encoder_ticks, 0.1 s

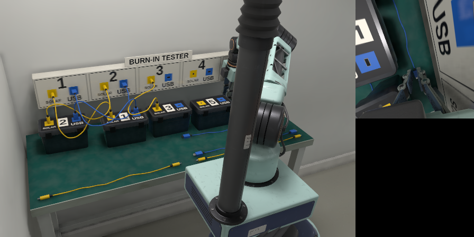R joints 45 69 39 57 -38 55 -101, 663 -304 72, 18 1 -98, 98 0 18, 15. Torso joints 340. Camera -530 473 795, 78 -35 -52, -39 -92 4
2559,2837,2495,2692,1616,2679,902,15,340

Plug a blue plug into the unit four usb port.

2546,2871,2484,2669,1611,2660,899,15,340
